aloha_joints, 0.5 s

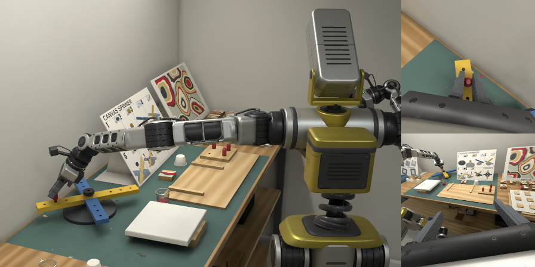R joints 46 38 -18 94 -67 87 -57, 465 -139 275, 0 94 -34, 99 4 11, 110. L joints 82 110 -106 60 -110 46 61, 103 867 95, -6 62 -79, 100 9 0, 16. Torso joints 389. Base. Camera -1421 424 877, 94 -2 -35, -2 -100 1
[1.429, 1.922, -1.856, 1.048, -1.922, 0.812, 1.070, 0.15, 0.797, 0.669, -0.308, 1.632, -1.168, 1.513, -0.988, 1.00, 0.389, 0.000, 0.000, 0.000]

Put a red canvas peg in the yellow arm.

[1.430, 1.918, -1.868, 1.044, -1.919, 0.803, 1.074, 0.00, 0.797, 0.669, -0.308, 1.632, -1.168, 1.513, -0.988, 1.00, 0.389, 0.000, 0.000, 0.000]
